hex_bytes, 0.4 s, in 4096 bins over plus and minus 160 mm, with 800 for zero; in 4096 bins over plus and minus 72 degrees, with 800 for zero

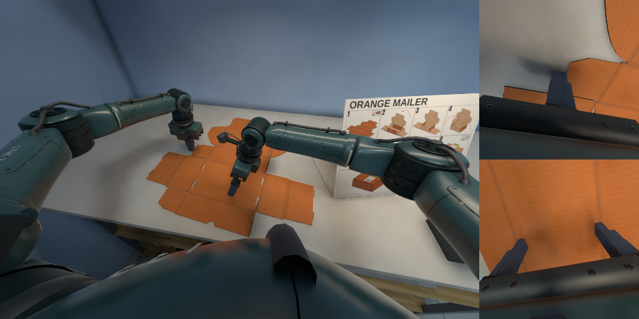R -9 476 353, -25 97 7, 27 0 96, 110. L -194 496 519, -1 100 0, 96 1 -28, 0. Base. Camera 508, 0 74 68, 100 0 0

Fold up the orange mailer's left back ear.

7EE7D49037F980081400B7EA7737DA8017FE814FF98017FE7FE
